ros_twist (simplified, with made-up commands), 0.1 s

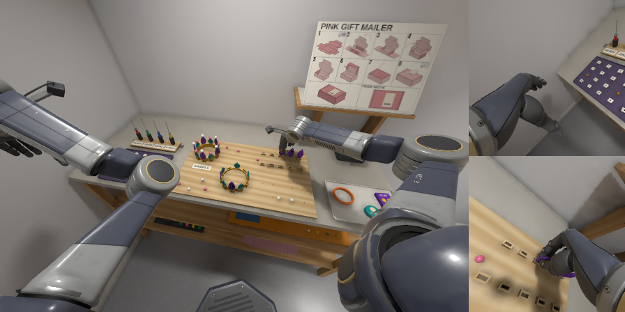R 614 -382 59, 0 0 -100, 91 -42 0, 2, tips 15 36 125, 24 52 126, 6 53 126, -10 41 65, -22 39 60. L 535 403 279, 0 0 -100, -64 -77 0, 96, tips 15 12 123, 21 -106 124, 4 -106 125, -13 -107 122, -28 -104 102. Base. Camera 113 -20 592, 68 -16 -71, -23 -97 0

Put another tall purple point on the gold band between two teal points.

right_twist: {linear: {x: 0.001, y: -0.001, z: 0.089}, angular: {x: 0.00, y: 0.00, z: 0.00}}
right_gripper: {position: 0.000}
right_thumb: {thumb_x: 0.010, thumb_y: 0.063, thumb_z: -0.030}
right_index: {index_x: -0.011, index_y: -0.033, index_z: -0.010}
right_middle: {middle_x: -0.010, middle_y: -0.028, middle_z: -0.009}
right_ring: {ring_x: 0.000, ring_y: 0.000, ring_z: -0.028}
right_little: {little_x: 0.000, little_y: 0.000, little_z: 0.000}
left_twist: {linear: {x: 0.000, y: 0.000, z: 0.000}, angular: {x: 0.00, y: 0.00, z: 0.00}}
left_gripper: {position: 0.096}
left_thumb: {thumb_x: 0.000, thumb_y: 0.000, thumb_z: 0.000}
left_index: {index_x: 0.000, index_y: 0.000, index_z: 0.000}
left_middle: {middle_x: 0.000, middle_y: 0.000, middle_z: 0.000}
left_ring: {ring_x: 0.000, ring_y: 0.000, ring_z: 0.000}
left_little: {little_x: 0.000, little_y: 0.000, little_z: 0.000}
cmd_vel: {linear: {x: 0.000, y: 0.000}, angular: {z: 0.00}}
